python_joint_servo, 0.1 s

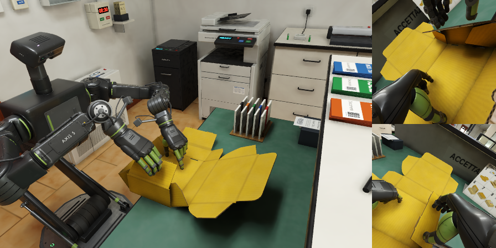R joints 95 32 -72 98 67 -87 69, 543 -79 922, 0 19 -98, 100 -3 -1, 64, tips 15 7 124, 22 86 125, 4 86 125, -13 87 122, -27 89 109. L joints 79 33 -69 99 61 -76 36, 548 77 816, 0 0 -100, -90 44 0, 58, tips 14 4 124, 15 -96 125, 6 -43 73, -10 -41 65, -22 -40 59. Torso joints 220. Base. Camera 966 -601 1460, -40 76 -52, 90 44 -5
right.servo_j([1.660, 0.566, -1.252, 1.718, 1.170, -1.515, 1.201])
right.gripper.move(0.064)
right.move_thumb(0.015, 0.007, 0.124)
right.move_index(0.022, 0.086, 0.125)
right.move_middle(0.004, 0.086, 0.125)
right.move_ring(-0.013, 0.087, 0.122)
right.move_little(-0.027, 0.089, 0.109)
left.servo_j([1.379, 0.583, -1.204, 1.721, 1.062, -1.320, 0.634])
left.gripper.move(0.058)
left.move_thumb(0.014, 0.004, 0.124)
left.move_index(0.015, -0.096, 0.125)
left.move_middle(0.006, -0.043, 0.073)
left.move_ring(-0.010, -0.041, 0.065)
left.move_little(-0.022, -0.040, 0.059)
torso.move(0.220)
base.move(0.000, 0.000, 0.000)

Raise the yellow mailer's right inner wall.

right.servo_j([1.655, 0.604, -1.239, 1.734, 1.182, -1.502, 1.177])
left.servo_j([1.365, 0.586, -1.213, 1.724, 1.052, -1.311, 0.636])
left.gripper.move(0.059)
left.move_thumb(0.015, 0.004, 0.124)
left.move_index(0.015, -0.096, 0.126)
left.move_little(-0.021, -0.040, 0.059)
torso.move(0.221)
